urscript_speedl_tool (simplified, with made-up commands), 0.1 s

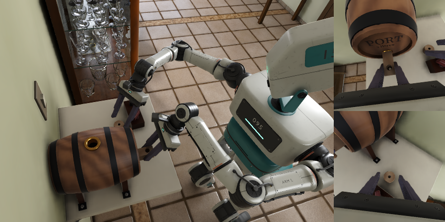R -111 901 634, -35 85 -40, -75 0 66, 68. L 9 859 455, -48 87 -15, -30 1 96, 33. Base. Camera 964, 8 79 61, 99 -10 0

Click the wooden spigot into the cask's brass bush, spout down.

right: speedl(in_tool([0.000, 0.000, 0.000, 0.00, 0.00, 0.00]), a=5)
right: rq_move(119)
left: speedl(in_tool([-0.033, 0.000, -0.024, 0.00, 0.00, 0.00]), a=5)
left: rq_move(255)
set_base([0.004, -0.002, 0.00])
